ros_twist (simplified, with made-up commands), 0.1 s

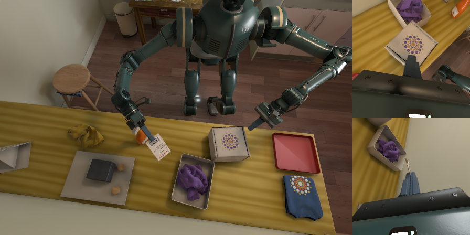R 576 -358 274, 70 59 -41, 32 25 91, 0. L 509 95 211, 32 -55 -77, -86 -51 1, 0. Base. Camera 817 -256 979, -43 0 -90, 1 100 0

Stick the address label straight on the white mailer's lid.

right_twist: {linear: {x: -0.019, y: 0.242, z: -0.048}, angular: {x: 0.10, y: -0.13, z: 0.62}}
right_gripper: {position: 0.000}
left_twist: {linear: {x: 0.014, y: -0.009, z: -0.018}, angular: {x: 0.00, y: 0.00, z: 0.00}}
left_gripper: {position: 0.004}
cmd_vel: {linear: {x: 0.000, y: 0.000}, angular: {z: 0.00}}
